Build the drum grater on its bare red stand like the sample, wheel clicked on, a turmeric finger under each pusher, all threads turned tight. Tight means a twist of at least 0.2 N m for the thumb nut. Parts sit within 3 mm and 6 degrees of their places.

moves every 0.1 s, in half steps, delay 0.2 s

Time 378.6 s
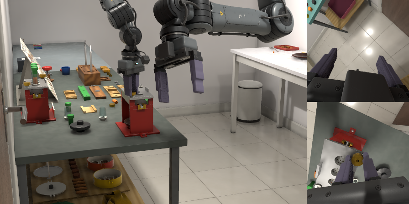C516 R480607664500600500427500431026e442492710 L517568506509588454428538558094e586532582

R500500498500610500500
R500500498500608500500
R498500498500608500500
R498500498500608500500
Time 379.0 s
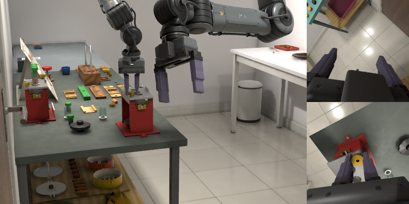C516 R480607664500600500401500516026e445501718 L517568506509588454428538558094e586532582

R498500498500608500500
R498500498500608500500
R496500500500608500500
R496500500500610500500e515522518
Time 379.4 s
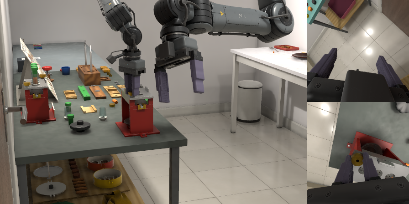C516 R481607663500600500444500583026e448507723 L517568506509588454428538558094e586532582

R496500500500608500500
R496500500500608500500
R496500500500608500500
R496500502500608500500
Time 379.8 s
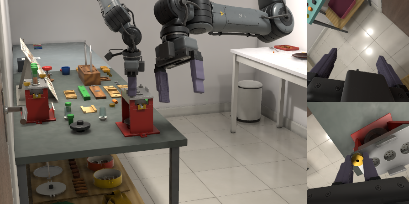C516 R481607663500600500512500599026e451511726 L517568506509588454428538558094e586532582

R496500502500608500500
R496500502500608500500e516518511
R496500502502608500500
R496500504502608500500e510510506
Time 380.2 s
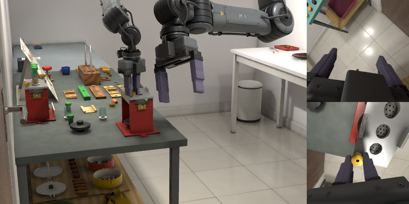C516 R481607663500600500581500559026e456517730 L517567506509588454428538558094e586532582

R498500504500610500500e506504504
R498500504500608500500e498498500
R498500504502608500500
R500500504502608500500e512512506
